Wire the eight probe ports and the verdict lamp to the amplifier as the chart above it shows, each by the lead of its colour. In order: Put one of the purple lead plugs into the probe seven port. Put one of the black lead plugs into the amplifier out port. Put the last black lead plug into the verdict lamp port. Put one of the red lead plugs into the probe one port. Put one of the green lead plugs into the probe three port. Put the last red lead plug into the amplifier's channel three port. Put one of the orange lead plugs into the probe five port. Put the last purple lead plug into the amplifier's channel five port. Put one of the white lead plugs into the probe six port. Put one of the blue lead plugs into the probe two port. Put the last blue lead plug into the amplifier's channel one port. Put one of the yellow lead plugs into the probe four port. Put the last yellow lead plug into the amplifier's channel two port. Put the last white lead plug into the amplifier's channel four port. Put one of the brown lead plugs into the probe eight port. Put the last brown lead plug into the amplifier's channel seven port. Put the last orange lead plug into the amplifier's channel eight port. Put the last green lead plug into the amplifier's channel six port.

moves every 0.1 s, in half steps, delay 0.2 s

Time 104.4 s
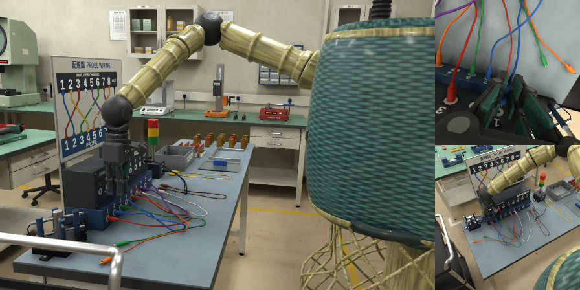C513 R426588492497600500483500401011e492466570

hold
hold
R492500502500500504500
R484502501
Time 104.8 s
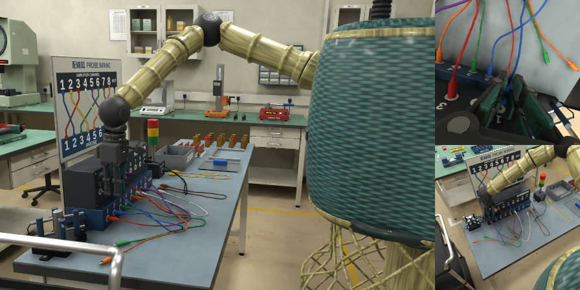C513 R425588492496600501483500401011e491467570

R488502502500500502500
hold
hold
R492500500
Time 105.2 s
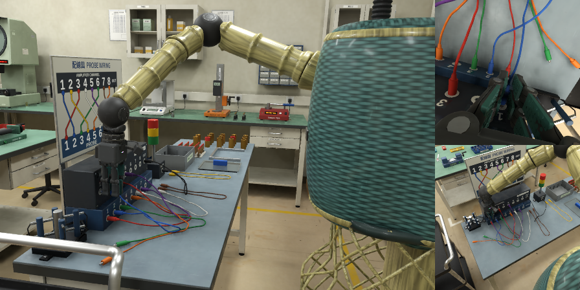C513 R423588493494600501483500401011e491467570

R488500502
R486500502
R482500501
R482500501
hold
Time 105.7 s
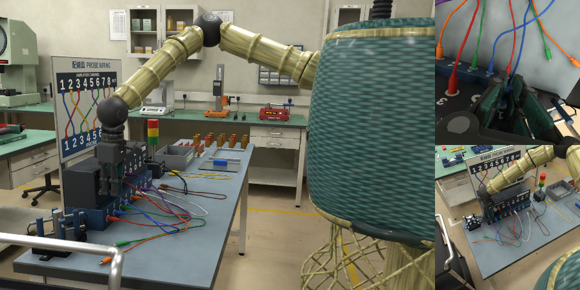C513 R423588493495600501483500401011e491467569

R494500500
R498500500
R502500498
R504500498
